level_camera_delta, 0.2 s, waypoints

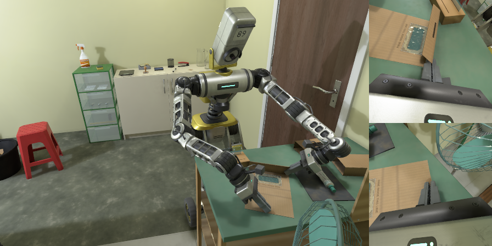R 256 619 592, 64 70 -31, -31 -12 -94, 4. L 404 619 784, -71 67 22, 30 1 95, 1. Base. Camera 638, -2 44 90, 100 4 0

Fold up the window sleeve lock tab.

R499501499500500500503 L499504499500500499499 B500500500
